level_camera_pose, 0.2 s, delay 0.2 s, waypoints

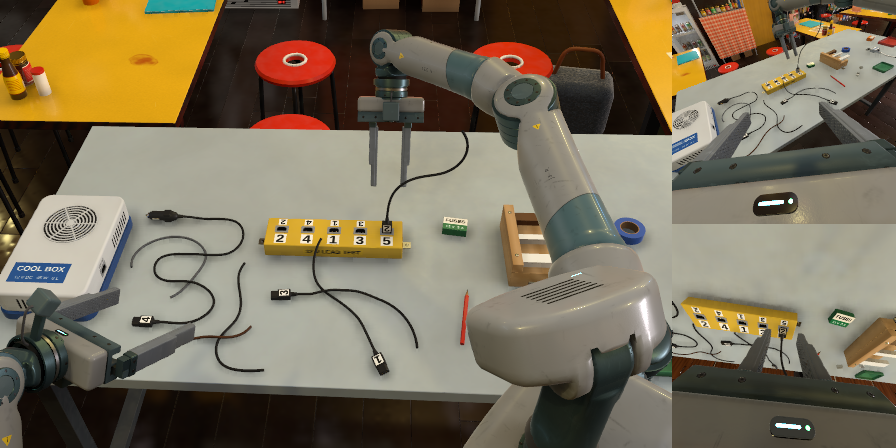R 81 920 1100, -4 86 -50, 100 0 -7, 48. L -284 762 630, 46 48 75, 86 -2 -51, 128. Camera 1836, -2 69 73, 100 3 0
R520730525496586450600500493048 L429691407546548575586498449128

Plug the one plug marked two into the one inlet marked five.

R520727528497589454600500493048 L429691407545548575586498449128
